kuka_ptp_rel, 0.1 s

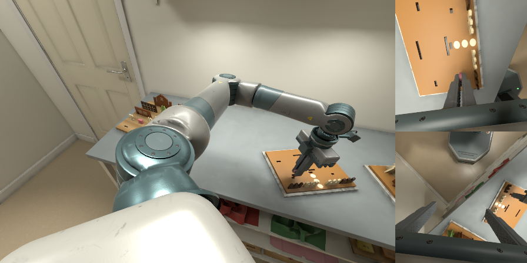R joints 104 17 -84 90 -76 100 -106, 601 -24 300, 0 0 -100, 0 100 0, 128. L joints 74 49 -78 110 -100 93 45, 567 267 66, 0 0 -100, -26 -96 0, 5. Torso joints 754. Base. Head 69 43. Camera 86 79 605, 26 68 -68, 93 -36 0

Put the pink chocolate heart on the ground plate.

L: PTP_REL {A1 -0.18, A2 -0.06, A3 -0.07, A4 -0.21, A5 -0.20, A6 -0.19, A7 -0.15}
L: GRIP(0.0)
